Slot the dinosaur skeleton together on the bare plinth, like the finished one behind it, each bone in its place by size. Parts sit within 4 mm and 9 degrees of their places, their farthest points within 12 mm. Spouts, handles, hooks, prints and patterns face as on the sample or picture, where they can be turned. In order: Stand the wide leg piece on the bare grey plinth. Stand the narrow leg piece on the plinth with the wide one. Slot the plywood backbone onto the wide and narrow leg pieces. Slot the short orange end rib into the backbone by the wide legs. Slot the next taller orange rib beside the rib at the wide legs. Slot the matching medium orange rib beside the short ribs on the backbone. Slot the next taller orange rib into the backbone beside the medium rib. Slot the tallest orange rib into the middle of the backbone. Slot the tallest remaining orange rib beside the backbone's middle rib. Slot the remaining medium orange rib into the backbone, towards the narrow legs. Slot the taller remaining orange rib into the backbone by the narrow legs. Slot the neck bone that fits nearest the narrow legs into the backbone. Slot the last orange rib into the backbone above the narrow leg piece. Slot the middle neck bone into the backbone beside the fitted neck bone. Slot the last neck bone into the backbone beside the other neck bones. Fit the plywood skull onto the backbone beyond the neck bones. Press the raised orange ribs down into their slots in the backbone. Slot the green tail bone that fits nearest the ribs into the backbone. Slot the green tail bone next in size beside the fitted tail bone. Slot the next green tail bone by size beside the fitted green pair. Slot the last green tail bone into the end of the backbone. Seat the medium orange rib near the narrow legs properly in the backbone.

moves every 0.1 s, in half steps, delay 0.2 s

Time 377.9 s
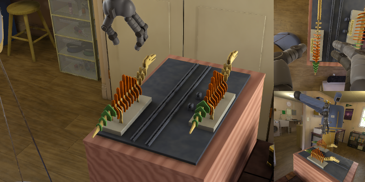C533 R484662583514598513588494453070t500453676i515545678m485545678e467544470

hold
hold
hold
hold
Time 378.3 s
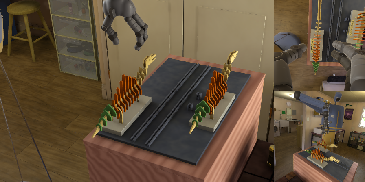C533 R484662583514598513588494453070t500453676i515545678m485545678e467544470

done
